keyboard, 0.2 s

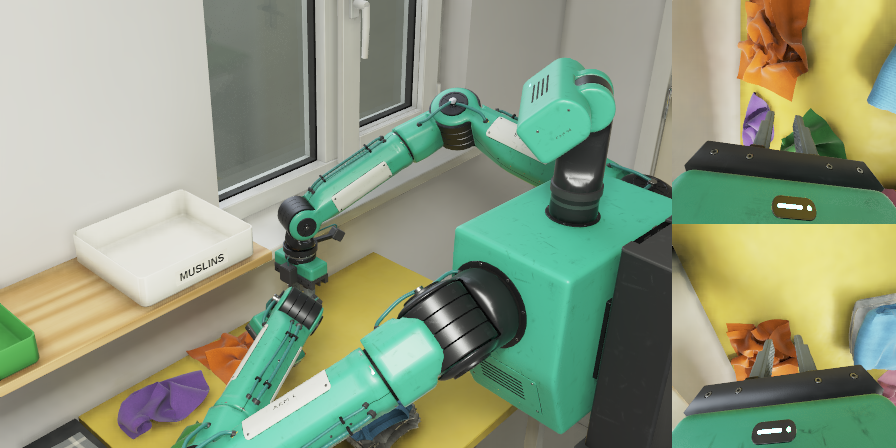R -73 1001 1429, 0 100 0, 71 0 -70, 30. L -151 1015 1258, -39 84 38, 59 55 -59, 28. Base. Camera 1907, 0 49 87, 100 0 0

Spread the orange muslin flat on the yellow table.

R> a2 f10 s2 L> a7 f15 w8 l1
